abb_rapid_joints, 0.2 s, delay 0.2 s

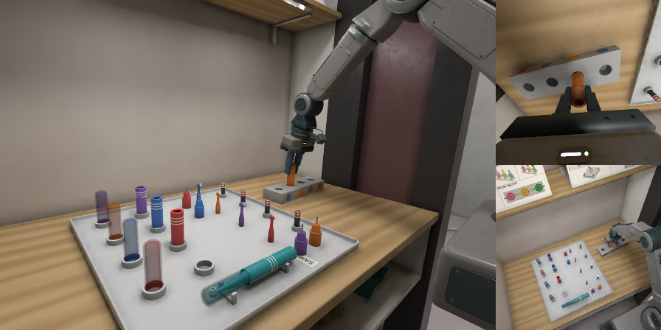R joints 8 41 4 97 -5 29 4, 654 -57 90, 24 -3 -97, 9 100 0, 24. Torso joints 584. Base. Camera 102 627 284, 73 -65 -21, -66 -75 3
MoveAbsJ [8.0,40.7,3.5,96.5,-4.9,28.8,3.7], vmax, fine, tool0;
g_MoveTo 24.2;
Set_torso [584.1];
Set_base [0.0,0.0,0.0];

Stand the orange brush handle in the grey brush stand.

MoveAbsJ [7.7,43.2,3.2,96.9,-5.1,25.9,3.9], vmax, fine, tool0;
g_MoveTo 0.5;
